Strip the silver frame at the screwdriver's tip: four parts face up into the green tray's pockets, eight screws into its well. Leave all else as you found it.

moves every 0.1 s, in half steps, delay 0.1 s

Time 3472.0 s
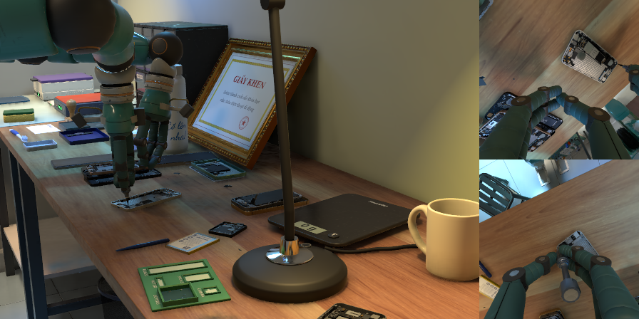C514 R443584541500600500487500599003t500490645i512508646m488512645e447507469 L450583581481595477467471410000t500504645i512496646m488495646e388524608

Rt500515493i500494498m500483492
Rt500513494i500495498m500484493
R500502500
R500504500
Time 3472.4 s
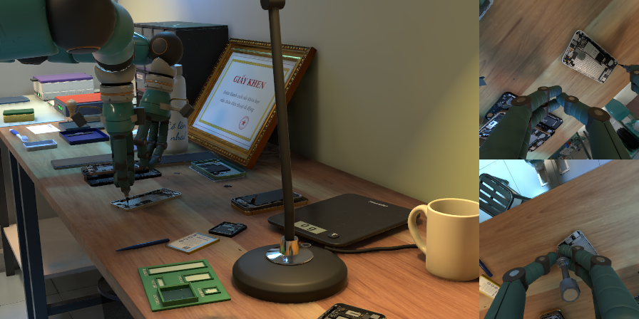C514 R443583541500600500487500599004t500489645i512508646m488512645e447507469 L450583581481595477467471410000t500504645i512496646m488495646e388524608

R498504500
R500504498
R500506498
Rt500516492i500493497m500482492
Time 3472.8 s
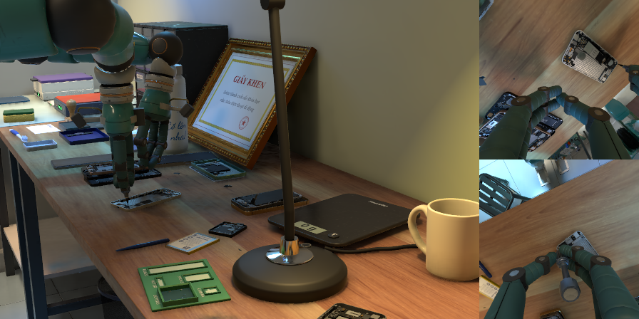C514 R443584541500600500487500599004t500489645i512508646m488512645e447507469 L450583581481595477467471410000t500504645i512496646m488495646e388524609

Rt500518491i500491496m500480491
Rt500520489i500490495m500479490
hold
hold
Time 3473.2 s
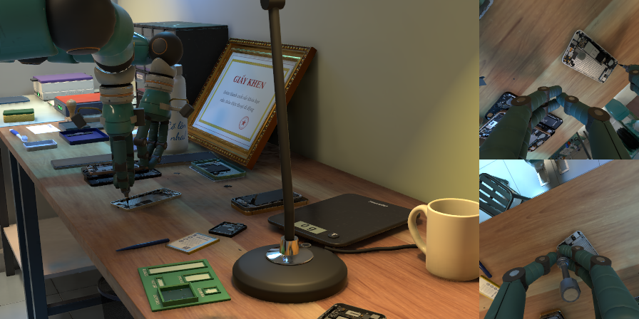C514 R443584541500600500487500599003t500490644i512508646m488512645e447507469 L450583581481595477467471410000t500504645i512496646m488495646e388524608

hold
R500502500
hold
R500500500
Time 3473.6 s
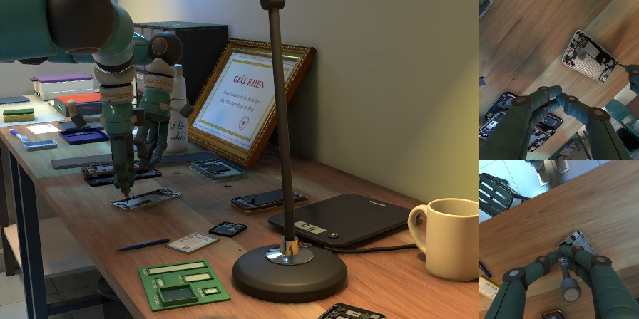C514 R443584541500600500487500599003t500490644i512508646m488512645e447507469 L450583581481595477467471410000t500504645i512496646m488495646e388524608

R500498498
R500496500
R500492500t500514493i500494498m500483492
R500488500t500513494i500495498
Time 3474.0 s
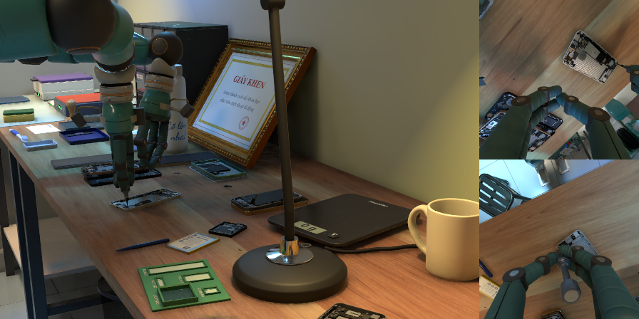C514 R443583541500600500487500599003t500490644i512508646m488512645e447507469 L450583581481595477467471410000t500504645i512496646m488495646e388524608

R500488500500506500500
R500492502500536500500m500484493
R501498504500562500500
R498500502500548500500e499492506
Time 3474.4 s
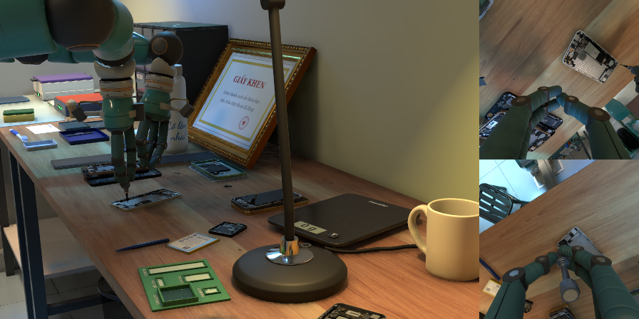C514 R443581541500600500511500599004t500489645i512508646m488512645e447506469 L450583581481595477467471410000t500504645i512496646m488495646e388524608

R498500500500520500500
hold
hold
R502502502500536500500
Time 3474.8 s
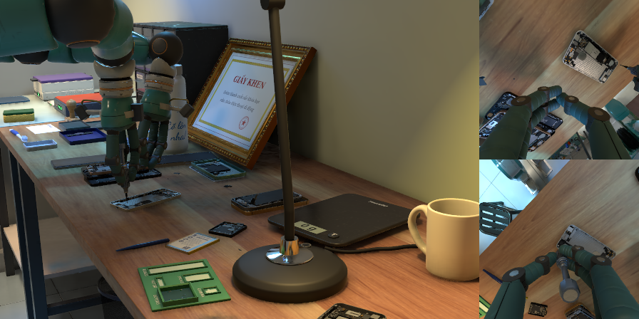C514 R443581542500600500519500598004t500489645i512508646m488512645e447505469 L450583581481595477467471410000t500504645i512496646m488495646e388524608

R503500504500574500500
R503500504500588500500
R502500502500590500500t500516492i500493497m500482492
R502500502502592500500t500518491i500491497m500480491e499492504
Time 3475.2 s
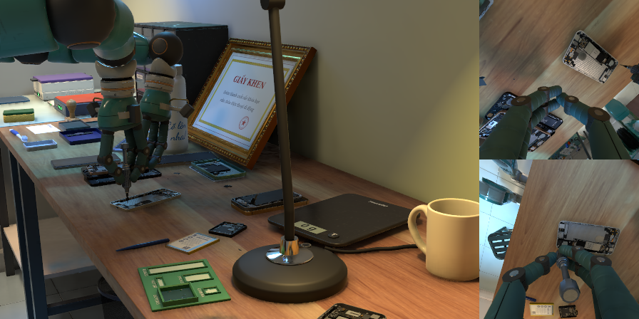C514 R443581542500600499565501576004t500489645i512508646m488512645e447506470 L450583581481595477467471410000t500504645i512496646m488495646e388524608

R503500504502592500500t500520489i500490495m500479489
R502498502500590500500
R502500502500590500500
R504500501500590500500m500479490
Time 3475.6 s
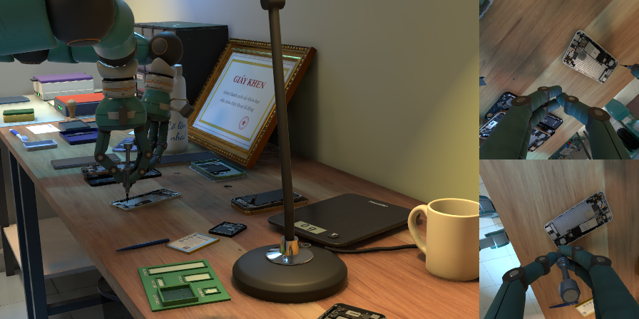C514 R444581543500600500599500511003t500490644i512508646m488512645e447505470 L450583581480595477467471410000t500504645i512496646m488495646e388524608

R504500499500590500500e500494498
R504500497500590500500
R504498499500590500500
R504500499500590500500e498490502
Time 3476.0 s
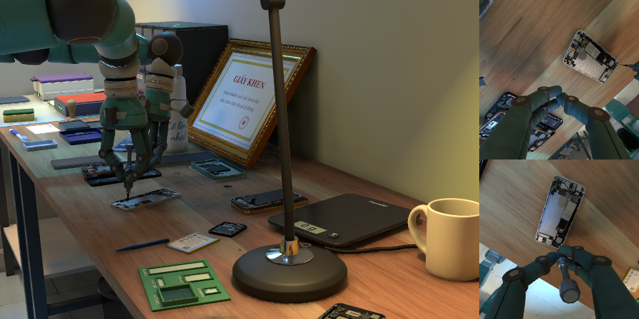C514 R445581542499600500585500447003t500490644i512508646m488512645e447504470 L450583581481595477467471410000t500504645i512496646m488495646e388524609

R502502498500586498500
R499504496500554498500
R497510496500520500500
R500510498t500517491i500492497m500481491
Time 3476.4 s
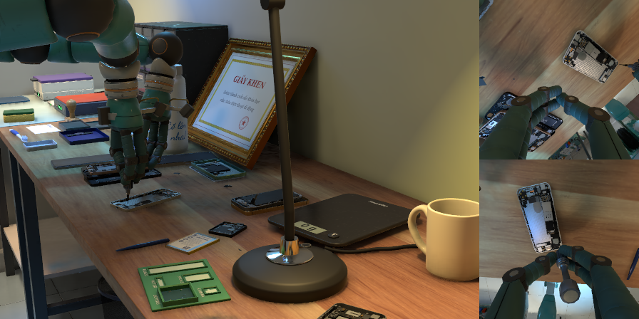C514 R445582542500600499557500418003t500490644i512508646m488512645e447503470 L450583581480595477467471410000t500504645i512496646m488495646e388524608

R500508500t500513494i500496499m500484493
R500506500
R500506500i500495498
hold
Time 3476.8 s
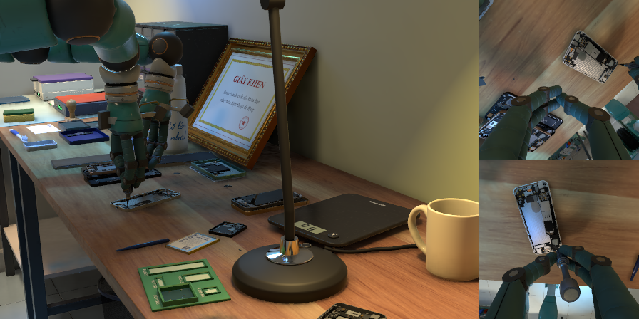C514 R445584542500600500557500418004t500489645i512508646m488512645e447504470 L450583581481595477467471410000t500504645i512496646m488495646e388524608

R500504500
Rt500516492i500493497m500482492
Rt500518491i500491496m500480491
Rt500520489i500490495m500479489
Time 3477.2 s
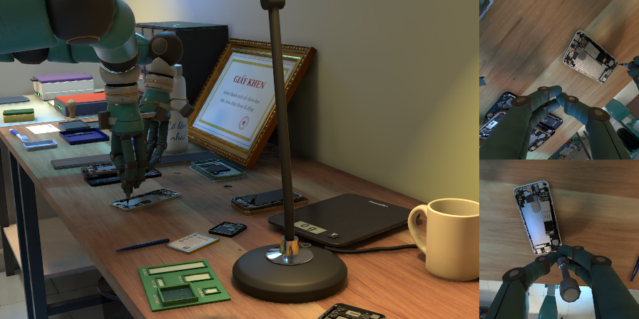C514 R445584542500600500557500418004t500490645i512508646m488512645e447504470 L450583581481595477467471410000t500504645i512496646m488495646e388524608

Rm500479490
hold
R500500500i500490496
R500496498
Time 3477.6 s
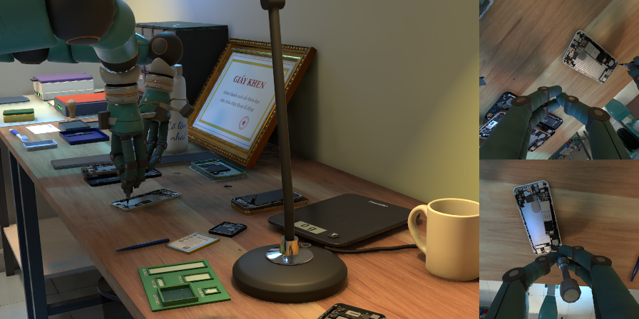C514 R445584542500600499557500418003t500490644i512508646m488512645e447504470 L450583581481595477467471410000t500504645i512496646m488495646e388524608

R500494498
Rt500514493i500494498m500483492
R498500500t500513494i500495498m500484493
R500504500
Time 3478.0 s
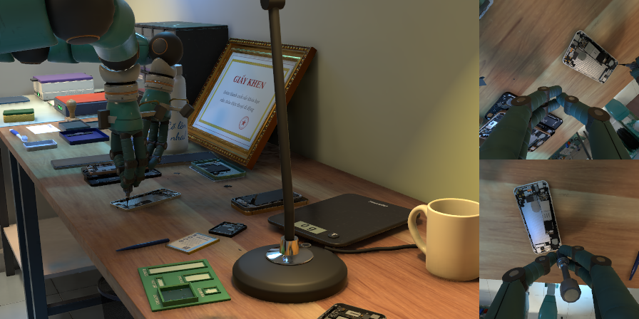C514 R445583542500600499557500418004t500490644i512508646m488512645e447504470 L450583581481595477467471410000t500504645i512496646m488495646e388524608

R500504500
R500504500
R500504500
hold
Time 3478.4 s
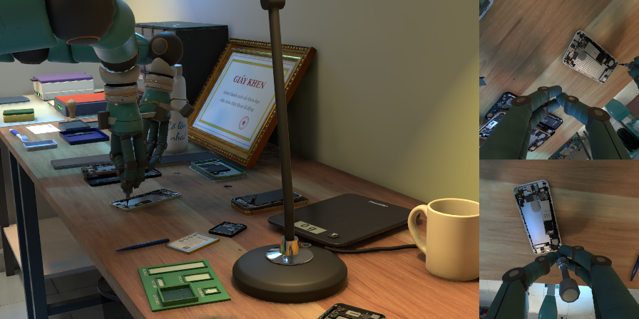C514 R445584542500600500557500418004t500489645i512508646m488512645e447504470 L450583581481595477467471410000t500504645i512496646m488495646e388524608

R500504500t500516492i500493497m500482492
Rt500518491i500491496m500480491
Rt500520490i500490496m500479490
hold
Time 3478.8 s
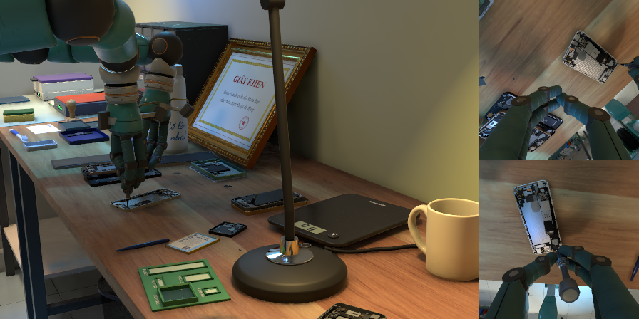C514 R445584542500600500557500418003t500490645i512508646m488512645e447504470 L450583581481595477467471410000t500504645i512496646m488495646e388524608

hold
hold
hold
hold
R500504498
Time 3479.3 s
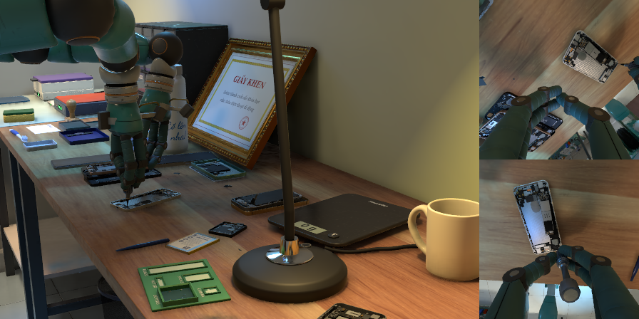C514 R445584542500600500557500418003t500490645i512508646m488512645e447504470 L450583581481595477467471410000t500504645i512496646m488495646e388524608

hold
hold
hold
hold
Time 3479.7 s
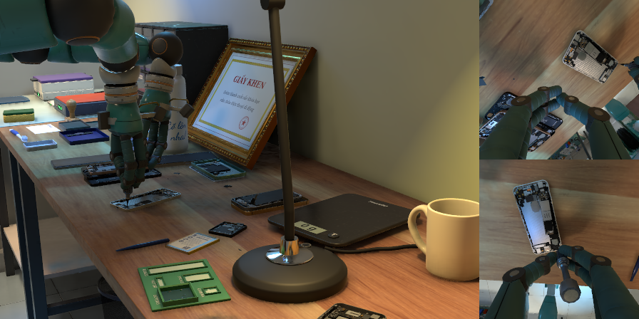C514 R445584542500600500557500418003t500490645i512508646m488512645e447504470 L450583581481595477467471410000t500504645i512496646m488495646e388524608

hold
hold
R498504500500476500500
R498504502500450500500
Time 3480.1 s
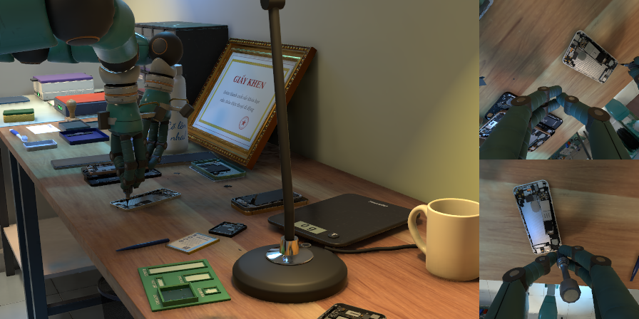C514 R445584542500600500558500419003t500490645i512508646m488512645e447504470 L450583581481595477467471410000t500504645i512496646m488495646e388524608

R498506502500430500500
R498506502500420500500e500502502
R496504501498416500500
R494504501498414500500
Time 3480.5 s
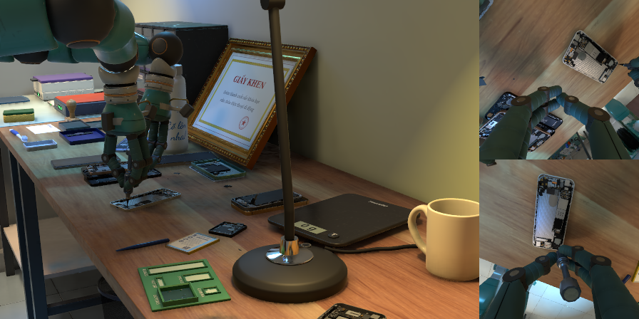C514 R445584542500600500591500458003t500490645i512508646m488512645e447505470 L450583581481595477467471410000t500504645i512496646m488495646e388524608

R496506501500414500500
R496506499500414502500e500502502
R495504497498414502500
R495504497498414500500
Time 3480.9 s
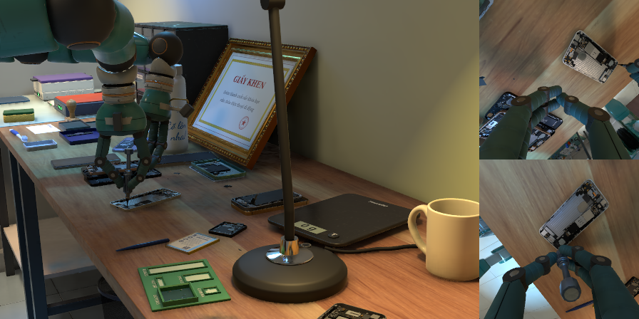C514 R444584542500600500598500519003t500490645i512508646m488512645e447505470 L450583581481595477467471410000t500504645i512496646m488495646e388524609

R495506497500414500500
R497506496500418500500
R499504496500448500500
R500504498498480500500
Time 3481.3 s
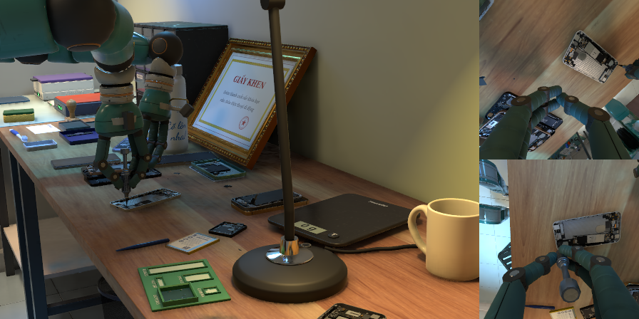C514 R443584542500600500575500567003t500490645i512508646m488512645e447506470 L450583581481595477467471410000t500504645i512496646m488495646e388524609

hold
hold
hold
hold
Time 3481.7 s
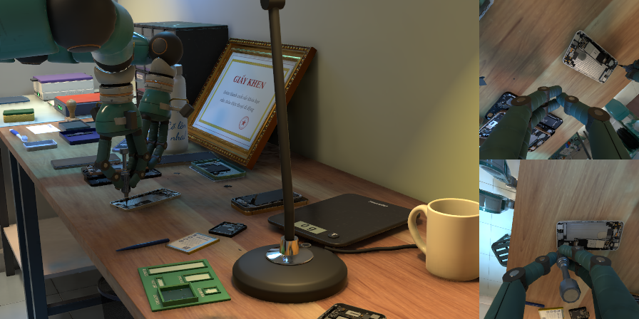C514 R443584542500600500568500573003t500490645i512508646m488512645e447507470 L450583581481595477467471410000t500504645i512496646m488495646e388524609

hold
hold
hold
hold
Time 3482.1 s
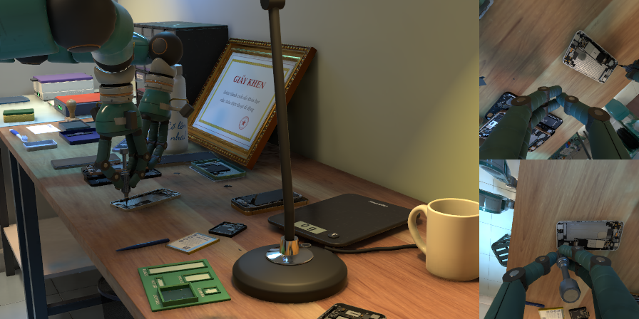C514 R443584542500600500568500573003t500490645i512508646m488512645e447507470 L450583581481595477467471410000t500504645i512496646m488495646e388524609

hold
hold
hold
hold
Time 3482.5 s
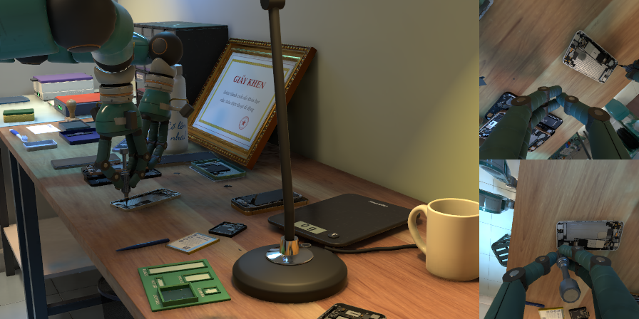C514 R443584542500600500568500573003t500490645i512508646m488512645e447507470 L450583581481595477467471410000t500504645i512496646m488495646e388524609

R500506498500476502500e500496498
R499506496500450502500
R499504494500430500500
R499504494498418500500
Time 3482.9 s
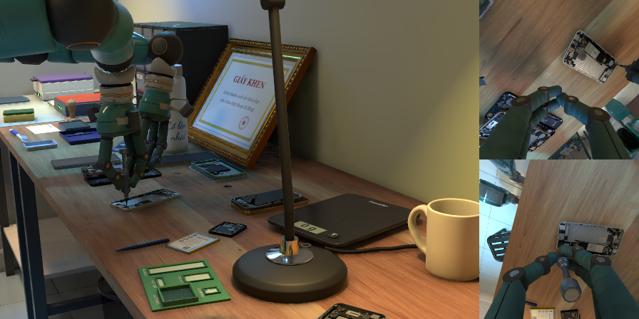C514 R443584542500600500555500584003t500490645i512508646m488512645e447506470 L450583581481595477467471410000t500504645i512496646m488495646e388524609

R499506494498414500500e500502500
R501506496500414500500
R501504494500414500500
R501506494498414500500
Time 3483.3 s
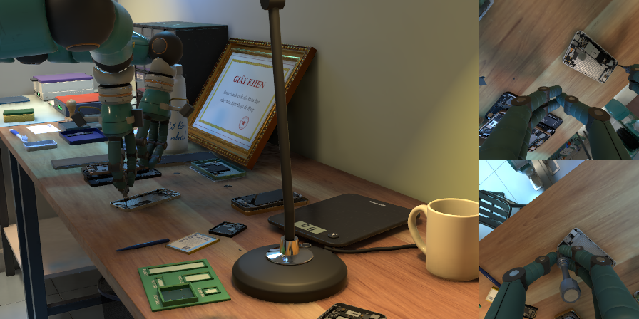C514 R443584541500600500490500599003t500490645i512508646m488512645e447507468 L450583581481595477467471410000t500504645i512496646m488495646e388524608

R503506495498412500500e500500500
R504504497498412500500
R503506495500414500500
R503506495500420500500
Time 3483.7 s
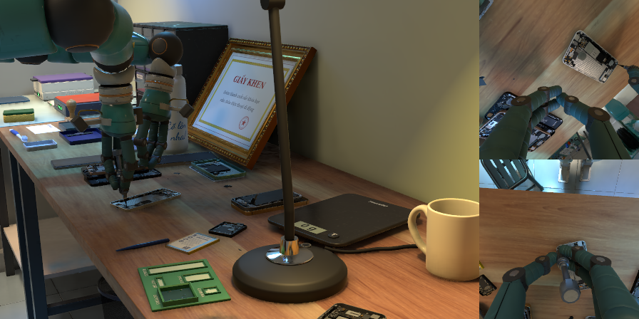C514 R443584540500600500439500579003t500490645i512508646m488512645e447507468 L450583581481595477467471410000t500504645i512496646m488495646e388524608

R504504497498448500500
hold
hold
R500506498500500500500
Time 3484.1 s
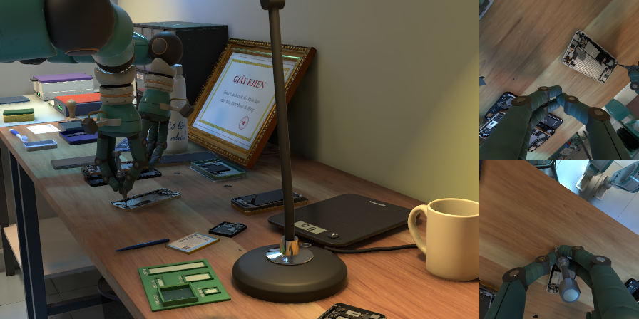C514 R443584540500600500414500550003t500490645i512508646m488512645e447508468 L450583581481595477467471410000t500504645i512496646m488495646e388524608

hold
hold
R502504500
hold
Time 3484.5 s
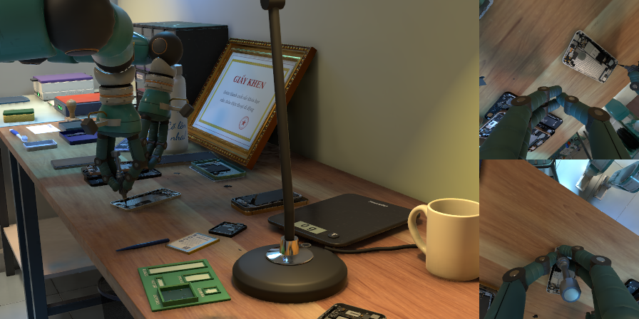C514 R443584540500600500414500550003t500490645i512508646m488512645e447508467 L450583581481595477467471410000t500504645i512496646m488495646e388524608

hold
hold
hold
hold
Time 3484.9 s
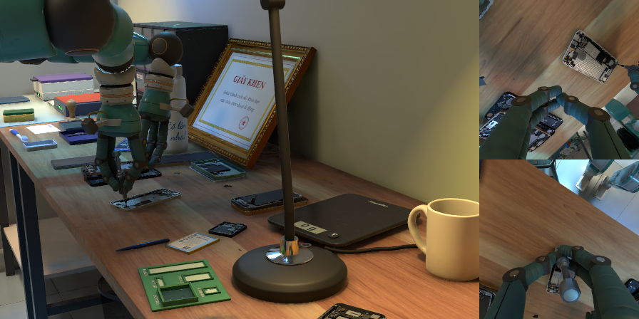C514 R443584540500600500414500550003t500490645i512508646m488512645e447508467 L450583581481595477467471410000t500504645i512496646m488495646e388524608

R500500500
R500496500
R502496500
Rt500514493i500494497m500483492
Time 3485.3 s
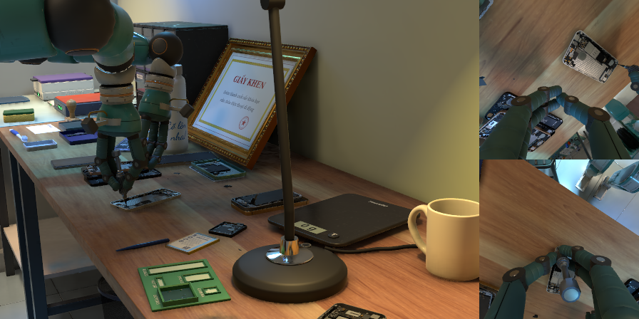C514 R443583540500600500414500550003t500490645i512508646m488512645e447507467 L450583581480595477467471410000t500504645i512496646m488495646e388524608

Rt500513494i500495498m500484493
R500502500
R500504500
R500506500
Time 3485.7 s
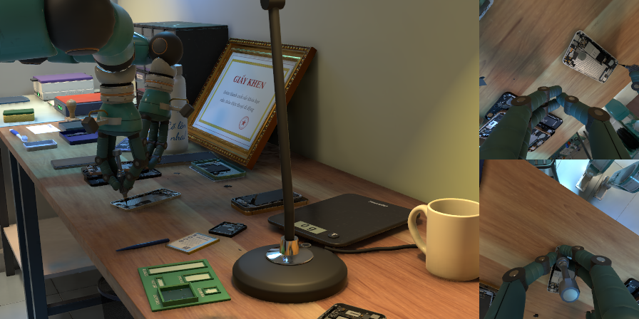C514 R443584540500600500414500550004t500489645i512508646m488512645e447508467 L450583581481595477467471410000t500504645i512496646m488495646e388524608

hold
R500506500t500515493i500494497m500483492
Rt500517491i500492496m500482491
Rt500519490i500490495m500480490
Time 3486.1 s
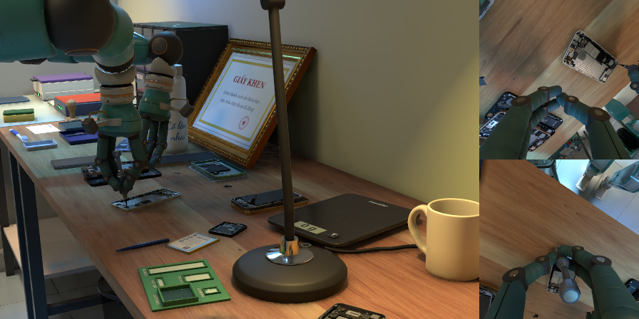C514 R443584540500600500414500550004t500489645i512508646m488512645e447508467 L450583581481595477467471410000t500504645i512496646m488495646e388524608

Rt500520489m500479490
hold
hold
hold
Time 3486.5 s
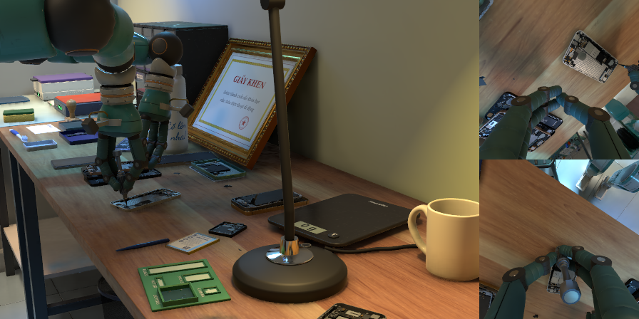C514 R443584540500600500414500550003t500490644i512508646m488512645e447508467 L450583581481595477467471410000t500504645i512496646m488495646e388524608

hold
hold
hold
hold
